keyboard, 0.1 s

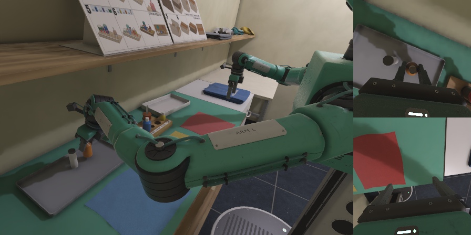R 369 384 1067, 0 100 0, 50 0 87, 110. L -303 480 592, -40 91 12, 30 1 95, 32. Base. Camera 546, 5 48 88, 99 -10 0

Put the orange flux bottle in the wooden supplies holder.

L> r5 x4
